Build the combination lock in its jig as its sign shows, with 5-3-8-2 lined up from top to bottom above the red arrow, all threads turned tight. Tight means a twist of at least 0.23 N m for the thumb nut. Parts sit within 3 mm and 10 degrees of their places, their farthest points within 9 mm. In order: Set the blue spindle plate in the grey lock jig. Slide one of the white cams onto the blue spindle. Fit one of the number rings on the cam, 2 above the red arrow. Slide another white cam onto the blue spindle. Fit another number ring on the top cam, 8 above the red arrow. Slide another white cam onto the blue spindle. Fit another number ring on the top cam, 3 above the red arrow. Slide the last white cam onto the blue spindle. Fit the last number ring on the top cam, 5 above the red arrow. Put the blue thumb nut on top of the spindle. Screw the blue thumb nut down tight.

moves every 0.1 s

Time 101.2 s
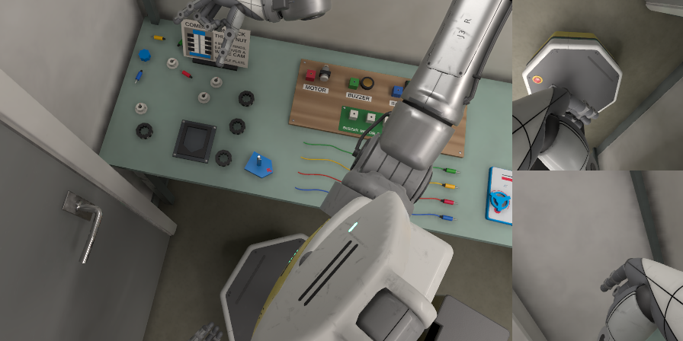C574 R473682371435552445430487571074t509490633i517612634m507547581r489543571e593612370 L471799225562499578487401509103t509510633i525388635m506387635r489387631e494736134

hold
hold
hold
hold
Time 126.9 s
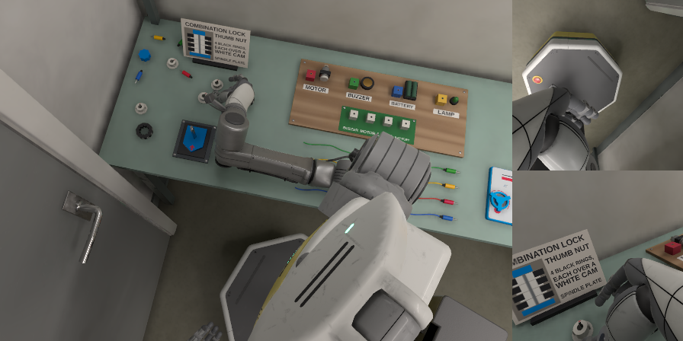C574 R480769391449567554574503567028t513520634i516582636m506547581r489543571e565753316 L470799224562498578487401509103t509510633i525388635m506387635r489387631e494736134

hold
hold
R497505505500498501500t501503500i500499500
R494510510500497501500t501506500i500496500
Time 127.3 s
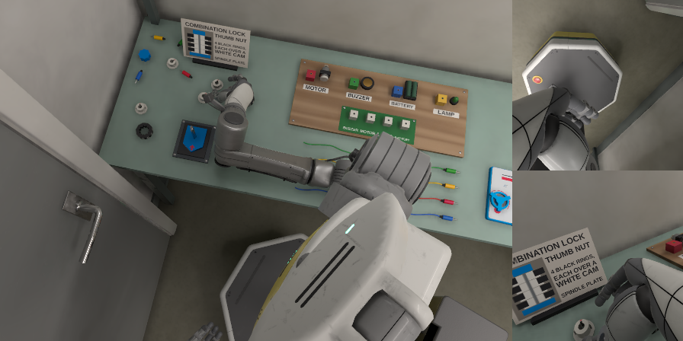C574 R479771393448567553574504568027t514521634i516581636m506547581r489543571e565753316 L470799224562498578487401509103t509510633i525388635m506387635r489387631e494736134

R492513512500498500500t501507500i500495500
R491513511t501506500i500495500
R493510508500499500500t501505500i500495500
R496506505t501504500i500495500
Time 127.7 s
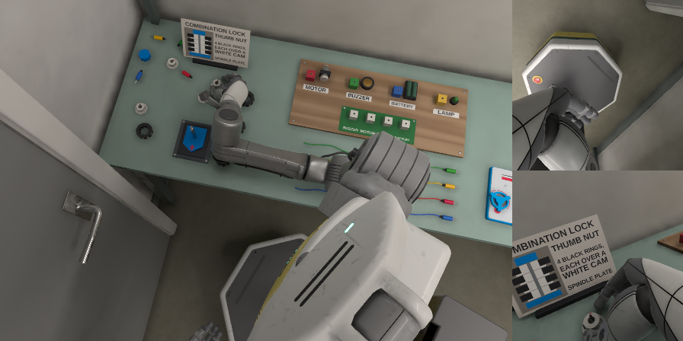C574 R475776397447567552572504569016t515529635i517575636m506547580r489543571e562753319 L470799224562498578487401509103t509510633i525388635m506387635r489387631e494736134

R499502503t501505500i500494500
Rt501504500i500494500
Rt501504500i500494500
Rt501505500i500494500
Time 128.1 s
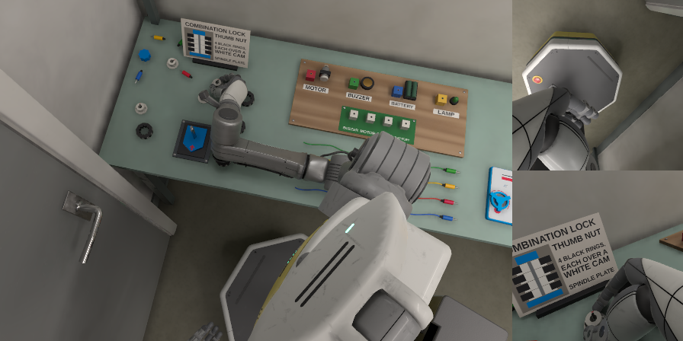C574 R475776397447567552572504569009t516533635i517570636m506547580r489543571e562753319 L470799224562498578487401509103t509510633i525388635m506387635r489387631e494736134

Rt500504499i500496499
Rt501509497i501491497m500500497r500501498
Rt501514495i502486495r500500497
Rt501515495m500500496r500500497
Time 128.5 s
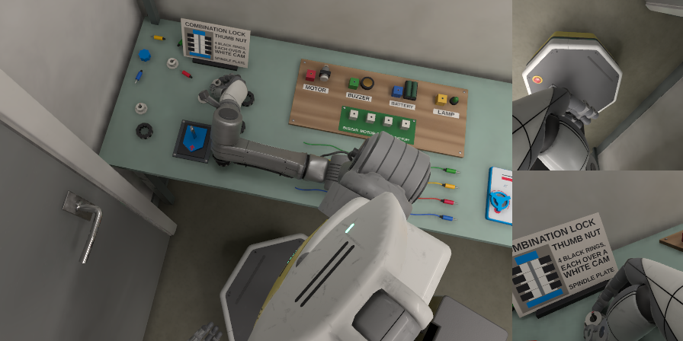C574 R475776397447567552572504569007t516534634i517568635m507547578r489543569e562753319 L470799224562498578487401509103t509510633i525388635m506387635r489387631e494736134

R501499500500499500500t501516496i502486496m500500497r500500497
R501493500500495500500t501515496m500500497r500500497e510497507
R501487500500490500500t501515496m500500497r500500497
R501486500500485500500t501515495m500500497r500501497
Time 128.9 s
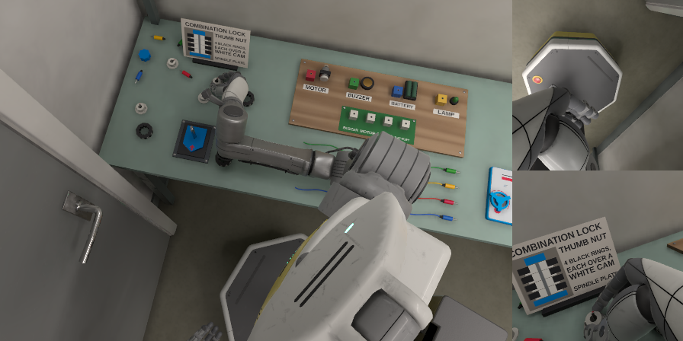C574 R475773397442567547565503576007t516534634i517568636m507547574r489543565e565752321 L470799224562498578487401509103t509510633i525388635m506387635r489387631e494736134

R502488500500482501500t501515495m500500497r500501497
R502490498500481501500t501515495m500500497r500501497
R501491497500481500500t501515495m500500497e532487519
R500493497500481500500t501514496m500500497r500501498e531485521
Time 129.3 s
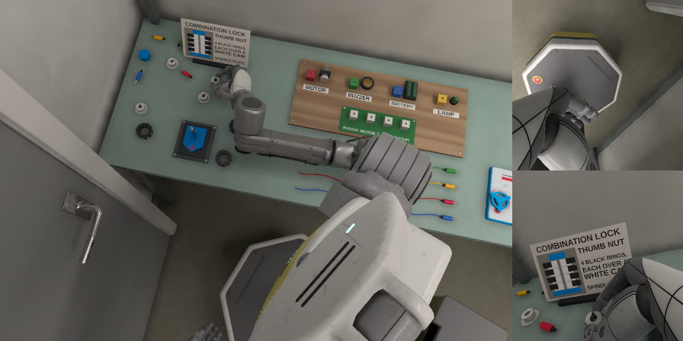C574 R474769396432567529542503591007t516534634i517568636m507547570r489545561e578748328 L470799224562498578487401509103t509510633i525388635m506387635r489387631e494736134

R499493496500481500500t501514496i502485495m500501498e529483520
R498493494500480501500t501514496m500501498r500502499e527482520
R499494494500480501500t501515496e526480522
R499495494500481500500t501515496e523478523
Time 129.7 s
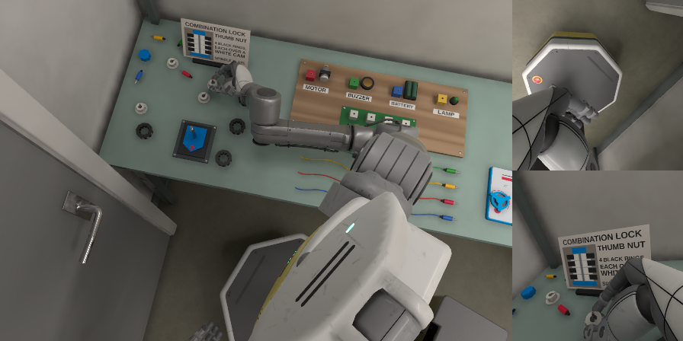C574 R473767393426567509515503599008t516534634i516567635m507548568r489547560e589740337 L470799225562498578487401509103t509510633i525388635m506387635r489387631e494736134

R498495493500481500500t501515496i502486496e520476524
R497495493500481500500t501516495e518474526
R497495493500481500500t501516495
R497494493499481500500t501515495
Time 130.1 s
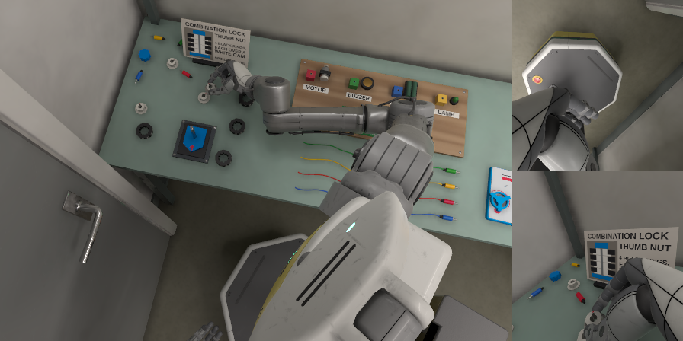C574 R472765389427567488487503599008t516534634i516568636m507548568r489547560e597730347 L470799225562498578487401509103t509510633i525388635m506387635r489387631e494736134

R498494493499481500500t500515495
R497494494500481501500t500515495
R496495493500480500500t500514496
R496495493500480500500t500514496
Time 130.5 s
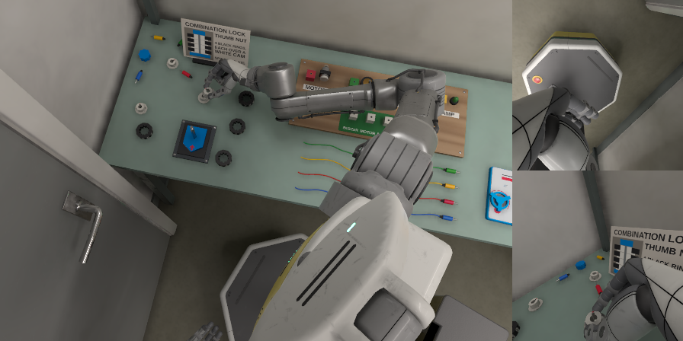C574 R470763385433567468459503591008t516534634i516568636m507548568r489547560e599717359 L470799225562498578487401509103t509510633i525388635m506387635r489387631e494736134

R496494493500481500500t500514496
R496494493500481500500t500515495
R496494493500481500500t500515495
R496494493500481500500t500515495
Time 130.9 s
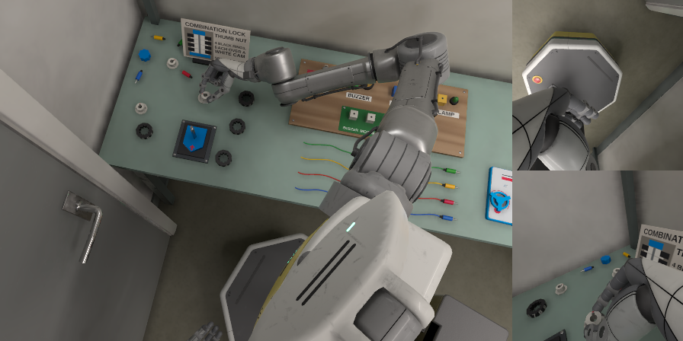C574 R469762381444567451436503577008t516534634i516568636m507548568r489547560e596702372 L470799225562499578487401509103t509510633i525388635m506387635r489387631e494736134

R495494493500481500500t500514496
R495494493500481500500t500514496
R495495493500481499500t500514496
R495494493500481499500t500515496
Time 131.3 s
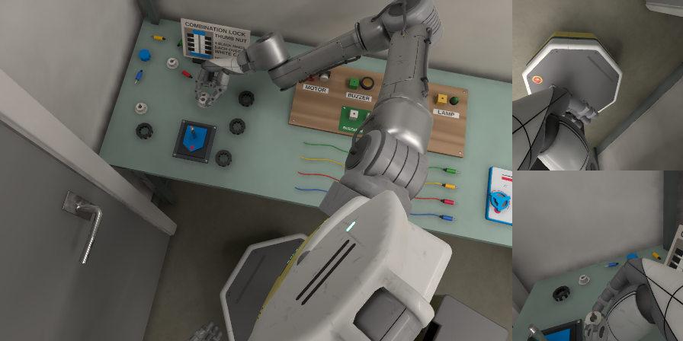C574 R467760377460567437417503556008t516534634i516568636m507548568r489547560e585685384 L470799225562499578487401509103t509510633i525388635m506387635r489387631e494736134

R495494493500481500500t500515496e464468519
R495494492500480500500t500515495e465477514
R495494492500480499500t500515495
R495494492501480499500t500515495
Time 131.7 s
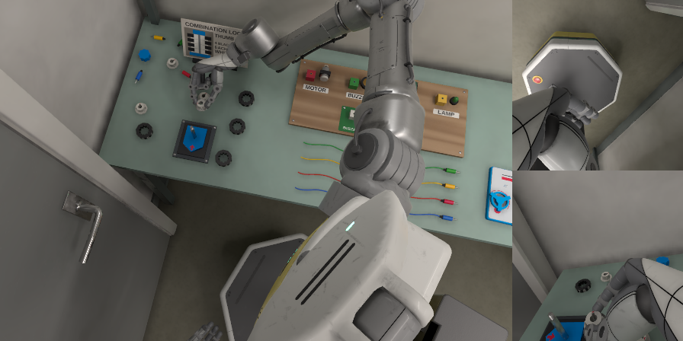C574 R466758373479566428405503531008t516534634i516568636m507548568r489547560e571674390 L470799225562499578487401509103t509510633i525388635m506387635r489387631e494736134

R494495491501481499500t500514496
R494495490500481499500t500514496
R494494490500480500500t499514496
R494494491500480500500t499515496
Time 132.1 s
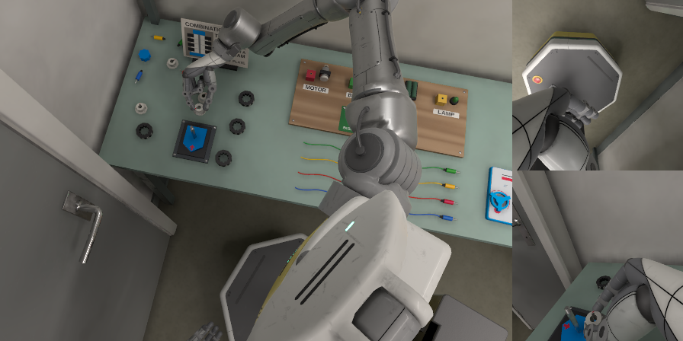C574 R464756369500567426400503502008t516534634i516568636m507548568r489547560e558672392 L470799225562499578487401509103t509510633i525388635m506387635r489387631e494736134

R494494490500481500500t499515496
R493495489500481500500t499515495
R494495489500481499500t499515495
R494495490500481499500t499515495
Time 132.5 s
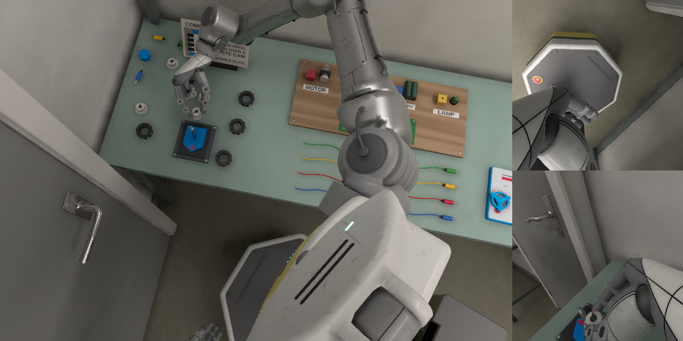C574 R463754365521567428403504475008t516534634i516568636m507548568r489547560e545672392 L470799225562499578487401509103t509510633i525388635m506387635r489387631e494736134

R494494489501481500500t499515496i503485495
R494494489501481500500t499515496
R495494489500481500500t499515496
R495496489500481500500t499515495
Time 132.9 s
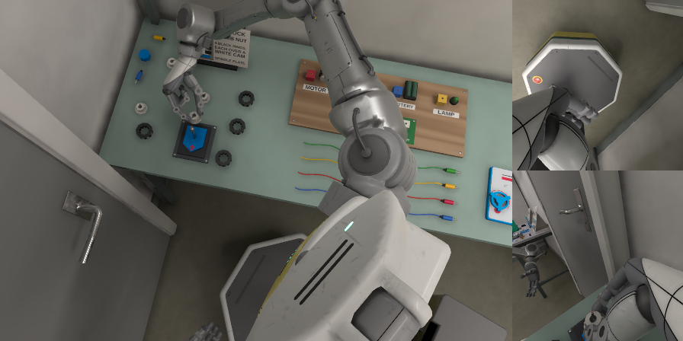C574 R461752361540567437414503449008t516533635i518567635m507548568r489547560e532673390 L470799225562499578487401509103t509510633i525388635m506387635r489387631e494736134

R494496488500481500500t499516495i501487496
R495497488500481500500t499516495
R495498488500481500500t499515495
R495499488500481500500t499515495
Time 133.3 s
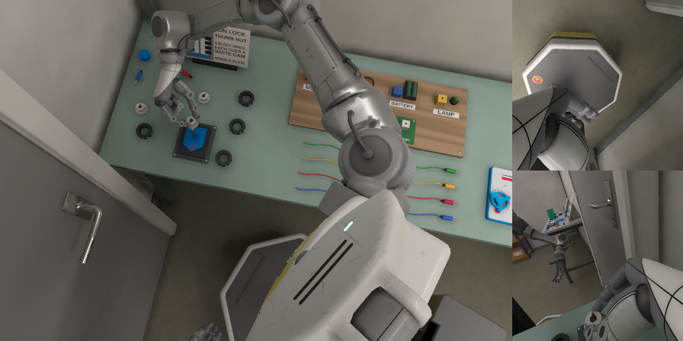C574 R459752357556567451432503427008t516534634i517567635m507548568r489547560e518674385 L470799225562499578487401509103t509510633i525388635m506387635r489387631e494736134

R496500489500483499500t499515495
R498499493501489499500t499515496i502486496
R500499497501496500500t499515496
Rt499515495
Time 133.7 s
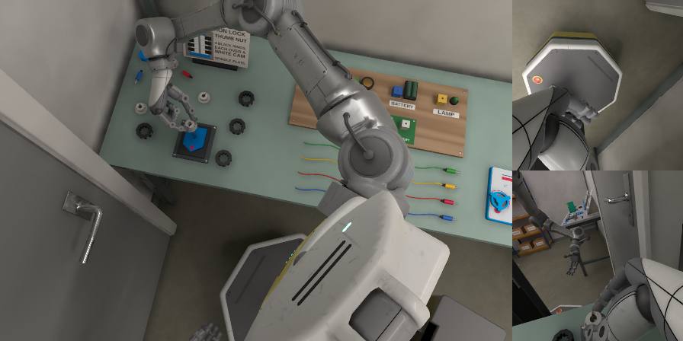C574 R458752355562567459442504419008t516534634i516568636m507548568r489547560e511675382 L470799224562498578487401509103t509510633i525388635m506387635r489387631e494736134

Rt499515495
Rt499515495
Rt499515496
Rt499515496i503485495
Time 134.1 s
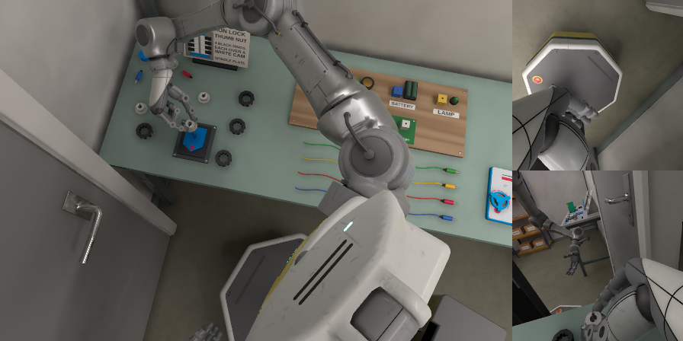C574 R458752355562567459442504419008t516534634i516568636m507548568r489547560e511675382 L470799224562498578487401509103t509510633i525388635m506387635r489387631e494736134

R500500498t499515496
Rt499515495
Rt499516495i502486495
Rt499516495i501487496
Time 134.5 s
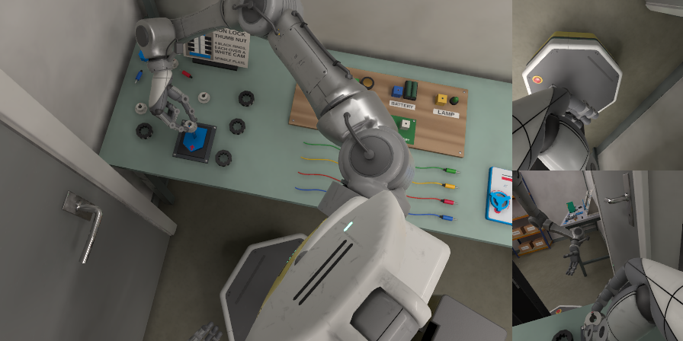C574 R458752355562567459442504419008t516533634i518567635m507548568r489547560e510675382 L470799225562498578487401509103t509510633i525388635m506387635r489387631e494736134

Rt499515496
R501501500501500500500t499515496
R502505499503500499500t499515495
R502507499503500498500t499515495
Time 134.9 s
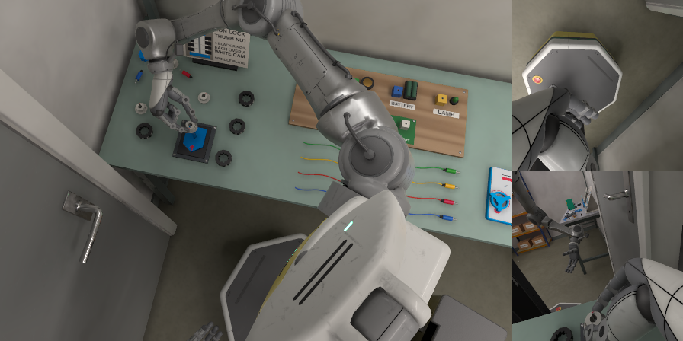C574 R459754355563567461442507419008t516534634i516567635m507548568r489547560e510675382 L470799225562498578487401509103t509510633i525388635m506387635r489387631e494736134

R501508499t499515495
R500508500t499515495i503486495
R501509500t499515495
R501510499t498515496
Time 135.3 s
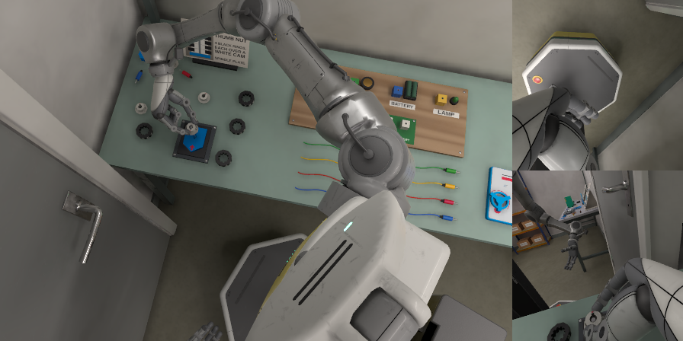C574 R459758355563567461442508419008t516534634i518567635m507548568r489547560e509678380 L470799225562498578487401509103t509510633i525388635m506387635r489387631e494736134

R501512499t498515496i501486496
R501516499t499515495
R501521499t499516495i501487496
R501522499t499516496i502486496
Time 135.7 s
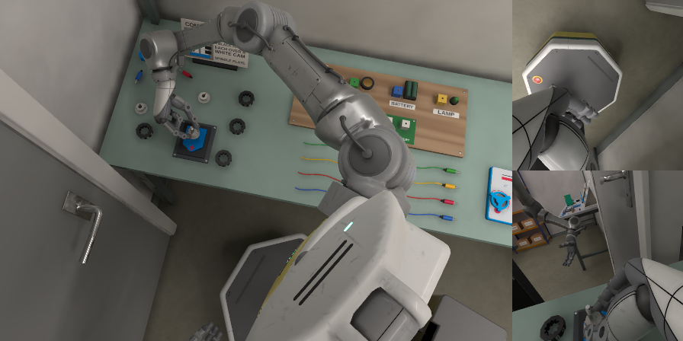C574 R458766355563567461442508419008t516534634i516568635m507548568r489547560e507684378 L470799224562499578487401509103t509510633i525388635m506387635r489387631e494736134

R501519500t499515496
R501514500t499515495
R501509499t499515495
R501505499t499515495
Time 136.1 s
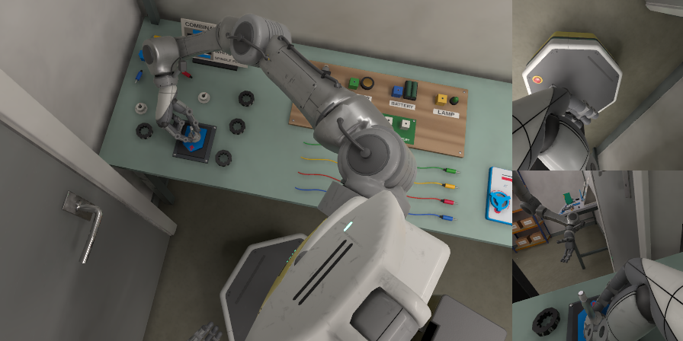C574 R458771355563567461442508419008t516534634i516568636m507548567r489547560e506690375 L470799224562499578487401509103t509510633i525388635m506387635r489387631e494736134

R501502499t498515495
Rt498515495
Rt498515495
Rt498515495
Rt499508498i501493498
R501499500501500501500t500501500i500501500
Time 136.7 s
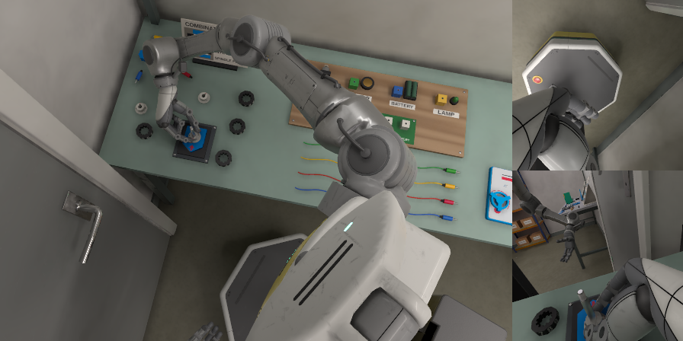C574 R458772355563567461442508419008t516533634i517567635m507548567r489547560e505691374 L470799224562498578487401509103t509510633i525388635m506387635r489387631e494736134

Rt500499500
R501499499501500501500
R501499499501500501500t500499500i500501500
R502498500501500501500
